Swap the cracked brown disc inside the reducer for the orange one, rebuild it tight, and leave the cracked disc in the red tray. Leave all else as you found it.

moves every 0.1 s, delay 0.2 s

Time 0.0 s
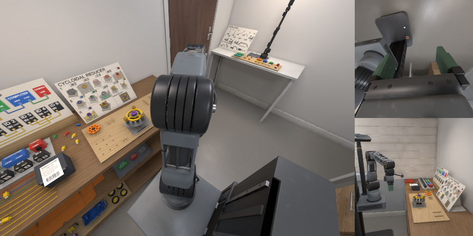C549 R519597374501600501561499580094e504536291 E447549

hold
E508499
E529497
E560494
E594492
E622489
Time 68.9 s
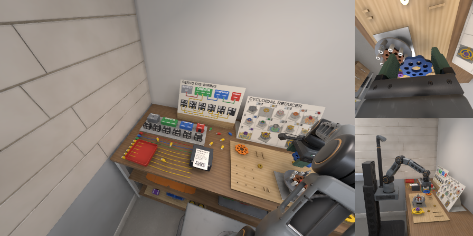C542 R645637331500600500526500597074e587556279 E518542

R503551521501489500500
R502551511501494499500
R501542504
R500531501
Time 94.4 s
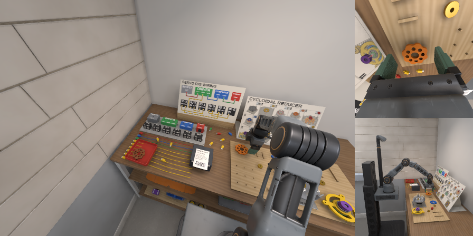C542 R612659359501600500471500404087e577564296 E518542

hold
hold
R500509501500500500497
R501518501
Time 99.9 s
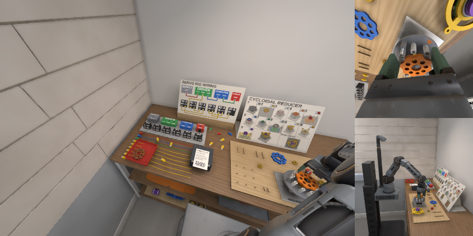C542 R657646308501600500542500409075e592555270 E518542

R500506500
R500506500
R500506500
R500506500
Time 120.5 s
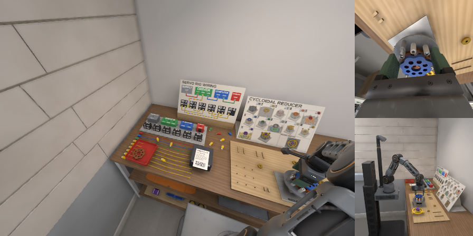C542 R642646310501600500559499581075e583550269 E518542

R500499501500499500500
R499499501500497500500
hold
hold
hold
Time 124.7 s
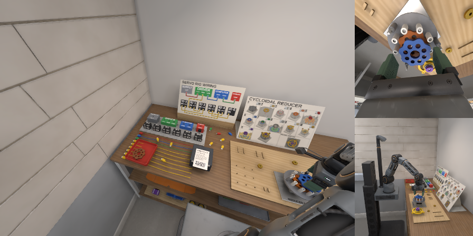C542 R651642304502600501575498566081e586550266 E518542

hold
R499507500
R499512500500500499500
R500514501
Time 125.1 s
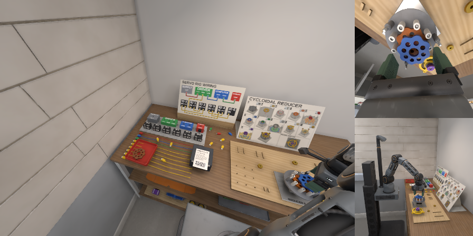C542 R652642303502600501577498564081e586550266 E518542

R500511501
R500506500
hold
hold
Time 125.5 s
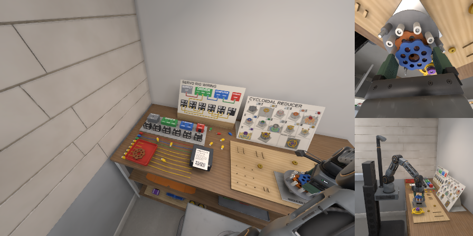C542 R651647303502600501577498564081e588551267 E518542

R500500500500500500495
hold
hold
R500500500500500500495
hold
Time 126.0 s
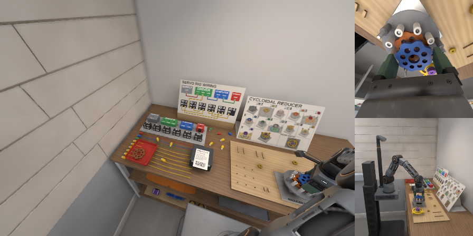C542 R651647303503600501577497564077e588552267 E518542

hold
R500500500500500500495
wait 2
R500493500
R500485500
R500480500
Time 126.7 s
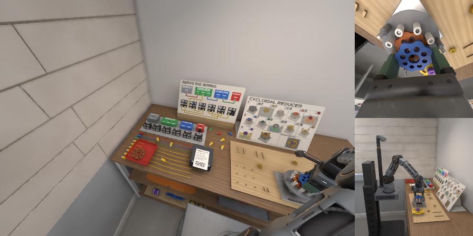C542 R651647303502600501577498564075e588551267 E518542

R500479501500499500500
R501476509500494501500
R501475519499488502500
R503484533499479502500
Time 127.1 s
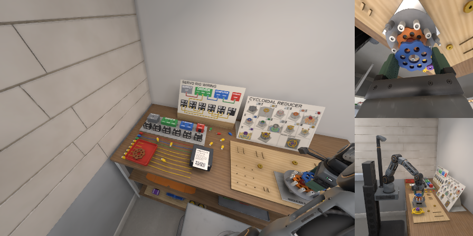C542 R651640303503600501576497564075e585550266 E518542

R505494544499472503500
R505499549500469504500
R505500550501468504500
R505500549501468504500
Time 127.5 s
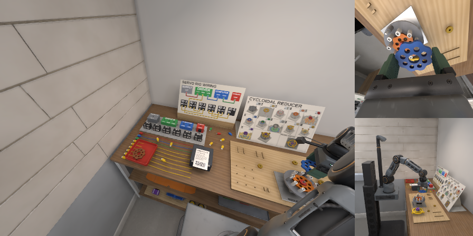C542 R653632316499600499555501584075e588553272 E518542

R505503548501469504500
R504513543502473503500
R503525535502478502500
R502538520501488501500
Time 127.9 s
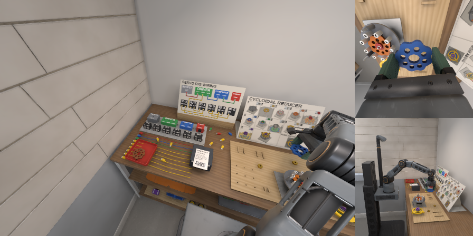C542 R655633340493600498505503600075e597570288 E518542

R502548507501496501500
R501551499501500500500
R501549498
R500542499
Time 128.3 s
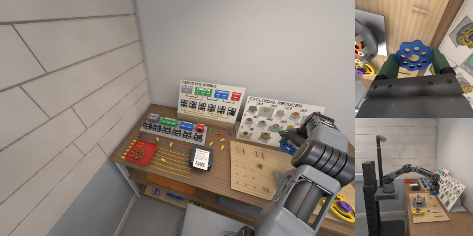C542 R656648347491600497489502599075e600579292 E518542

R500534500
R500524500
R500515500
R500507500
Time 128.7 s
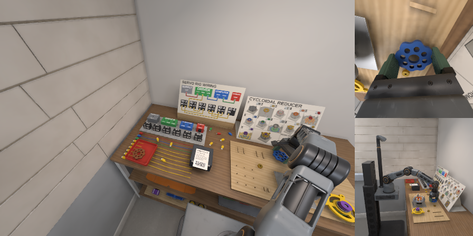C542 R656668347491600498489501599075e603586295 E518542

hold
hold
R500500500500500500510
R500500500500500500507
hold
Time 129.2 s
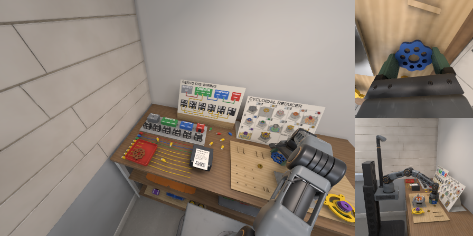C542 R656670347491600498489501599075e603587295 E518542

hold
R496499499500500498500
R489498498501499496500
R484497498501498494500
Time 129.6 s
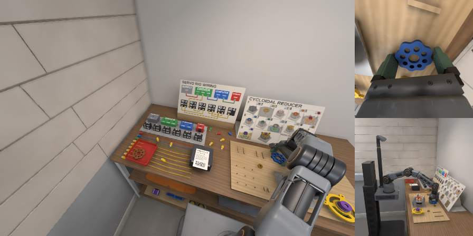C542 R655670347492600498489501599082e602586295 E518542

R483498497501497493500
R487499498501498495500
R494499499
R499500500
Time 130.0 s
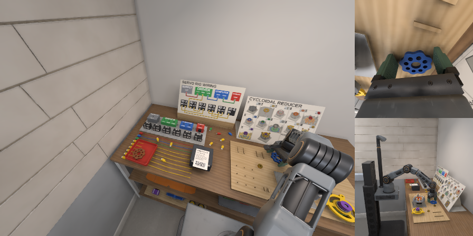C542 R649670346500600500486500599082e598578294 E518542

hold
hold
R500502501
R499505501500500500497
R499504501
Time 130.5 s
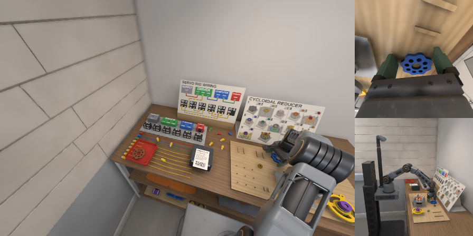C542 R649669346501600500486500599082e597577294 E518542

hold
R500500500500500500497
hold
R500500500500500500497
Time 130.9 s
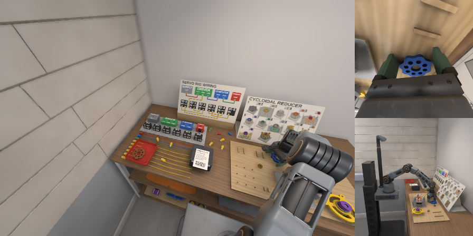C542 R648671346501600500486500599079e597577294 E518542

hold
R500500500500500500497
hold
R500500500500500500497
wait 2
R500494500
R500487500
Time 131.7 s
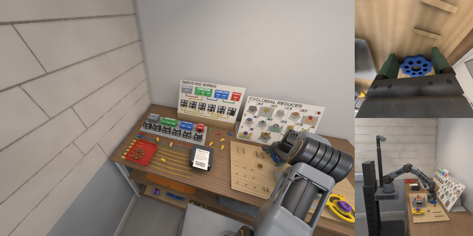C542 R648671346501600500486500599075e597577294 E518542

R500479500
R500472500
R500461497500502500500
R499452493500504500500
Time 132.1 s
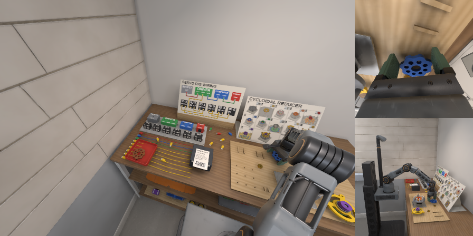C542 R648664346501600500486500599075e595573292 E518542

R497451484500509500500
R495456474500515500500
R494465464500522500500
R492475456500527500500
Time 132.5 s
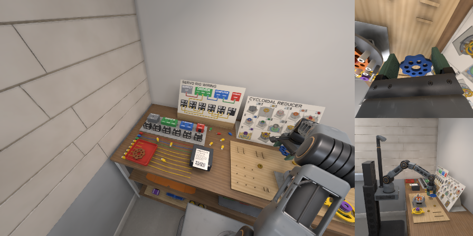C542 R648647343501600500493500600075e592565287 E518542

R491486450499530500500
R491495449499531501500
R493508455500528501500
R495520464500522500500
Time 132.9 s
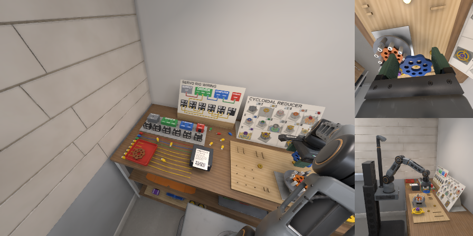C542 R645636325502600500530499595075e584552275 E518542

R497526479499513500500
R498525493
R499517499
R500506500
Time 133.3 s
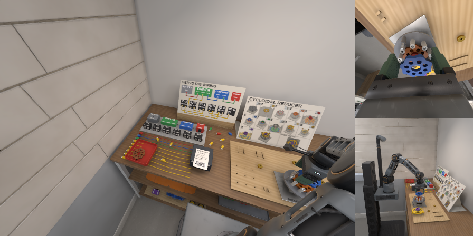C542 R642642310501600500559499581075e582549268 E518542

hold
hold
R500501501500499500500
R500501501500499499500
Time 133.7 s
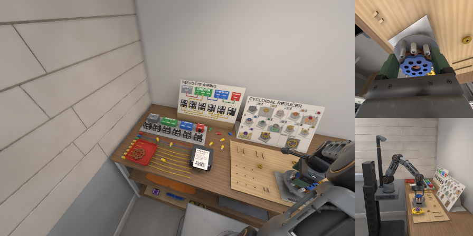C542 R642646310501600500559500581075e583550269 E518542

hold
hold
hold
R500500499499499500500
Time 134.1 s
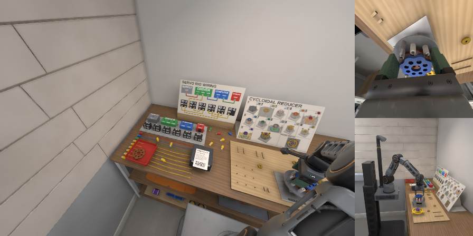C542 R642647310502600500558499581075e583550269 E518542

R500500499499499499500
hold
hold
hold
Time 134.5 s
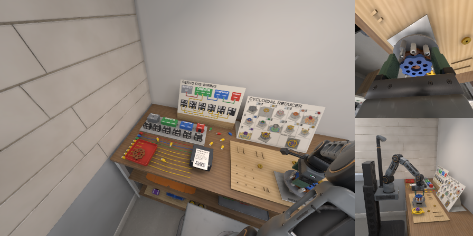C542 R642647310503600499558499582075e583550269 E518542

R500502500
R500504500
R500506500
R500506500
R500505500
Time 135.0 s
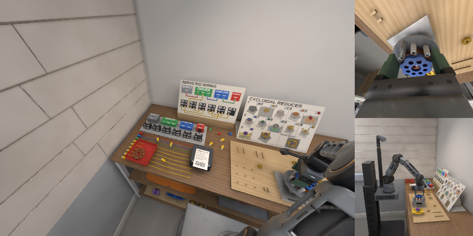C542 R642648310503600499558500582075e584550270 E518542

hold
hold
hold
hold
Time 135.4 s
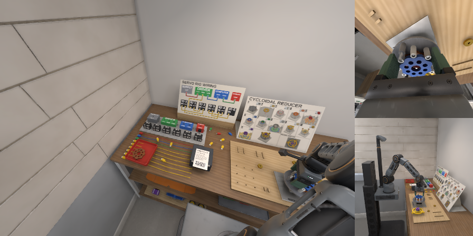C542 R642650310503600499558499582075e584550270 E518542

R499500500500501500500
hold
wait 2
R500500500500499500500
R500500500500498500500
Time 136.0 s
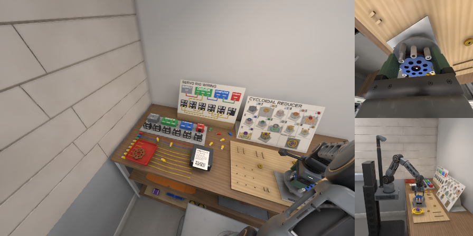C542 R642650310503600499558499581075e584550270 E518542

hold
hold
hold
R500502500
R500505500
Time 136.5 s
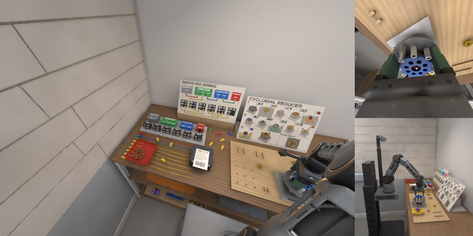C542 R642650310503600499557499582075e584550270 E518542

R500506500
R500506500
hold
R500501500
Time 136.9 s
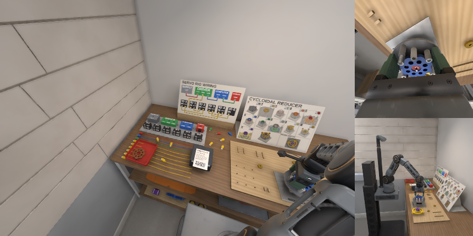C542 R642652310503600499557499582075e585551271 E518542

R500500500
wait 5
R500500500500500500507
hold
hold
hold
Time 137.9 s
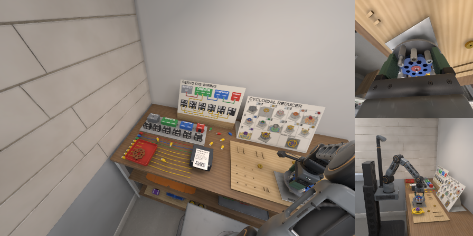C542 R642652310503600499557499582075e585551271 E518542

R500496500
R500487500
R500478500
R500473500
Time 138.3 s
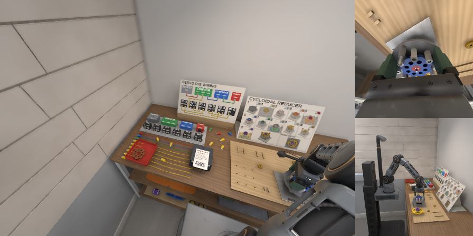C542 R642652310503600499557500582082e585551271 E518542

R504470498500500500462
R512469493
R525473485500501500500
R541485476500502501500
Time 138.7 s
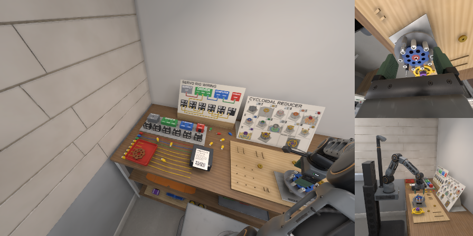C542 R643639309503600499557499582082e581548266 E518542

R552496470500503501500
R556502467501503501500
R554506467501503500500
R551515469
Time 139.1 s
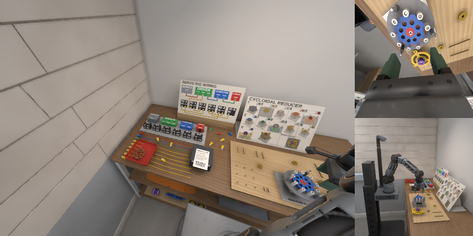C542 R658633300502600499559500581065e587550265 E518542

R545528474500502500500
R532540481
R518544489
R507535496
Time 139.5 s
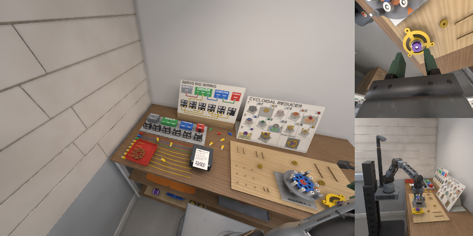C542 R681642285500600500562500578044e606564262 E518542

R502523499
R500511500
hold
hold
